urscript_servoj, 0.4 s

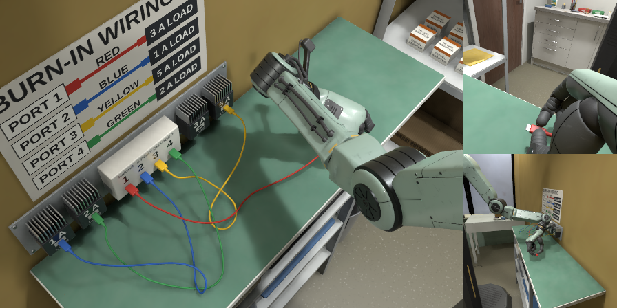R joints 75 26 56 -42 -107 157, 40 -518 38, -37 -29 -88, -69 72 5, 0, tips 23 40 129, 25 67 132, 8 53 80, -14 51 71. Torso joints 790. Base. Camera 443 101 928, -12 -55 -82, -98 21 0
servoj([1.3072, 0.4578, 0.9807, -0.7273, -1.8628, 2.7360])
rq_move(254)
set_thumb([0.023, 0.040, 0.129])
set_index([0.025, 0.067, 0.132])
set_middle([0.008, 0.053, 0.080])
set_ring([-0.014, 0.051, 0.071])
set_torso([0.790])
set_base([0.000, 0.000, 0.0000])

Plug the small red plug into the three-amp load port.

servoj([1.2812, 0.3537, 1.2877, -0.6870, -1.9225, 2.5260])
rq_move(255)
set_thumb([0.024, 0.047, 0.126])
set_index([0.026, 0.061, 0.128])
set_middle([0.008, 0.053, 0.077])
set_ring([-0.014, 0.052, 0.068])
set_base([0.000, 0.000, 0.0001])
